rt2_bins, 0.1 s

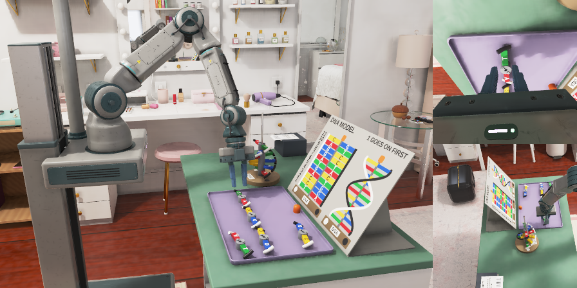R 480 -112 810, 3 -31 -95, 100 9 0, 26. Base. Camera 259 -1268 1319, 12 95 -30, 99 -13 -2

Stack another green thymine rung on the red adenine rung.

0 128 128 121 128 128 128 195 128 128 128
